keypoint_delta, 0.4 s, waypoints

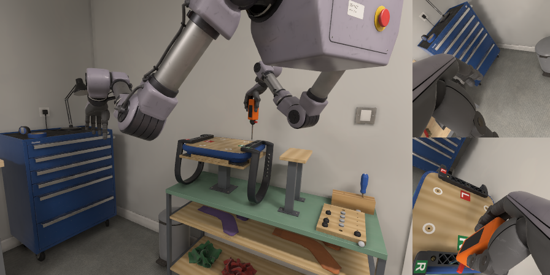R 242 50 1190, 2 100 4, -55 -2 83, 35, tips 15 21 124, 23 72 125, 5 72 125, -13 72 122, -32 66 109. L -394 143 858, 0 100 0, 48 0 -88, 96, tips 15 12 123, 26 -105 124, 5 -106 125, -16 -106 122, -40 -102 103. Base. Camera 1263, 0 17 99, 100 -2 0

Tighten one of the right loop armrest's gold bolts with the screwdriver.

R475520498490499506503502478t506546479i498472491m500485495r501493498l500500500 L500500500500500500500500500 B500500500
